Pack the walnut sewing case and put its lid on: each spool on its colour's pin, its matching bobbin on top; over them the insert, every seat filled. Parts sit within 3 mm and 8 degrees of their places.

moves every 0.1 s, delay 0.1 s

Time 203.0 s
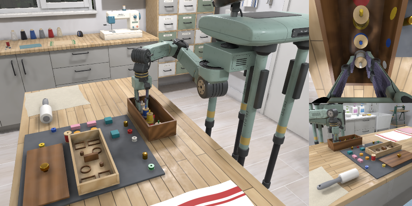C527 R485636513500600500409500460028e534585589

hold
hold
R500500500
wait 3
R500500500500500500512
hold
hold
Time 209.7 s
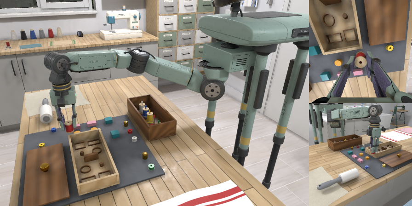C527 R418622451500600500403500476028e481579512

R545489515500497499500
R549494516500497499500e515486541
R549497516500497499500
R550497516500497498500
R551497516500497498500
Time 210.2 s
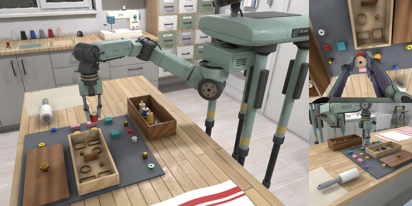C527 R443618459499600500404499471028e488571534

R550498516500497498500e514502531
R551497517500497499500e511509529
R549497516500497499500e513506527
R549497516500497498500e516501525
R550497516500497498500
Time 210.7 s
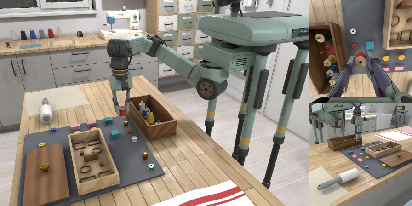C527 R470616469499600500406499465028e497571552

R549497516500497499500
R548498515
R545501514500498498500
R538505512500497498500
R524510508
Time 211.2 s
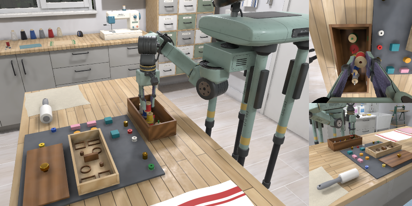C527 R496615477499600500408499461028e507571564

R510513503
R503510500
hold
hold
hold
hold
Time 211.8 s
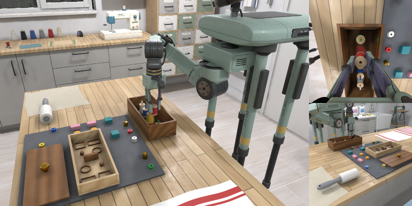C527 R500620479500600500408500460028e508573567

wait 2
R500501500
R500502501
R500502501
hold
R500502500
R500503500
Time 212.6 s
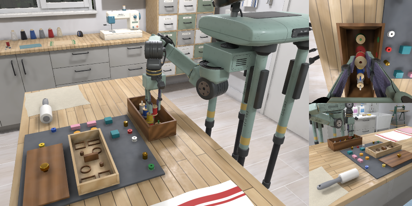C527 R500620479500600500408500460028e508574568

R500504500
R500504500
R500503500
hold
hold
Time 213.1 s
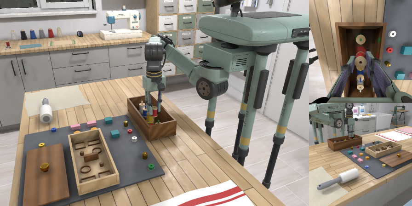C527 R500622479500600500408500460028e508575568

R499509500
R500517500
R500524500
R500526500
R500522500
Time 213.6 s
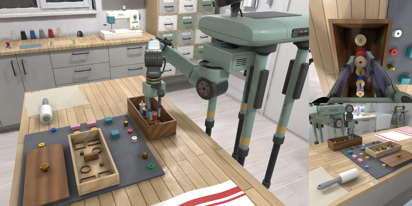C527 R500630479500600500408500460028e507577568

R501515500
R500507500
R500502500
hold
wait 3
R500501500
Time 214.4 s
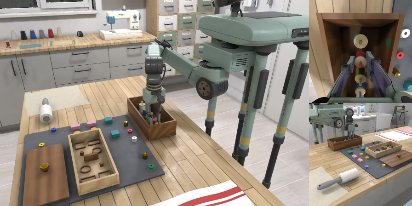C527 R500636479500600500408500460028e506580569

hold
hold
R500501500500500500512
hold
hold
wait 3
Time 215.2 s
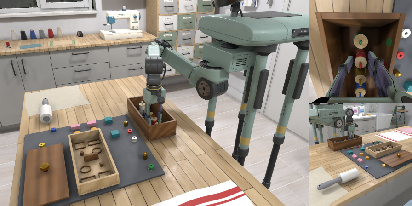C527 R500636479500600500408500460040e506580569

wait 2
R500492500
R500482499
R498472499
R495465497
R484469492
